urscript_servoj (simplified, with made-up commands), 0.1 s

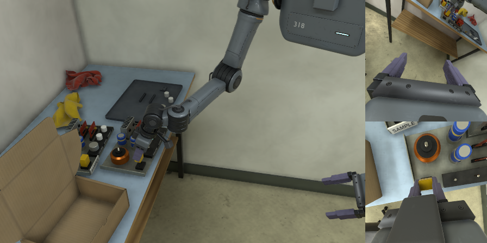R joints 16 7 0 73 57 -73 9, 519 -439 75, 15 -36 -92, -92 -39 0, 32. L joints 15 70 -58 108 -20 17 -124, 381 209 155, 29 -80 -52, -83 -48 29, 94. Torso joints 599. Base. Camera 1125 301 921, -61 -52 -60, -63 78 -4
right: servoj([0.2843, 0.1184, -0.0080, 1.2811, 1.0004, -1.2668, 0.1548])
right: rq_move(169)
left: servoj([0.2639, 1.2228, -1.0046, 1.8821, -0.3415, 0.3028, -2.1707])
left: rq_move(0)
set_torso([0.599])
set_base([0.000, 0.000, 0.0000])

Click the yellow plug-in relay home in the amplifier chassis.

right: servoj([0.2865, 0.0907, 0.0298, 1.2505, 0.9517, -1.2180, 0.1759])
right: rq_move(254)
left: servoj([0.2649, 1.2223, -1.0047, 1.8813, -0.3427, 0.3036, -2.1707])
set_base([0.000, 0.000, 0.0005])
